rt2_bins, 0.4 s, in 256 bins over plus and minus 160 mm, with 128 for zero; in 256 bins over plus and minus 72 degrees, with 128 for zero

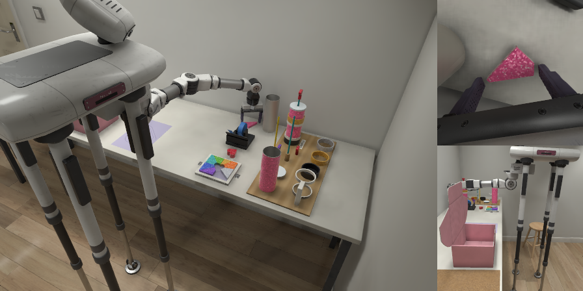R 888 -167 22, -1 1 -100, -67 74 1, 91. Base. Camera -443 -884 1003, 65 46 -61, 58 -81 0

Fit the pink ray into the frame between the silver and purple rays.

0 128 128 127 128 128 128 85 128 128 128
